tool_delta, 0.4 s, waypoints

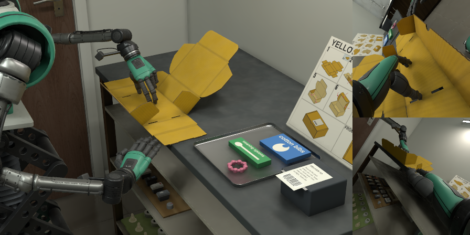R -138 912 1460, 22 75 63, 24 -66 71, 39, tips 54 89 71, 26 138 103, 4 147 108, -17 140 103, -37 121 88. L -134 844 1835, 20 98 9, -47 2 88, 94, tips 14 8 124, 24 -102 125, 6 -100 125, -10 -40 66, -22 -39 60. Base. Camera 1679, -2 45 89, 100 3 0

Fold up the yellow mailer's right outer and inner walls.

R478494556495492510499t500500501i500500500m500500500r500499500l500499501 L502502514497501500485t506492502i499510502m500500500r500500500l500500500 B500501500
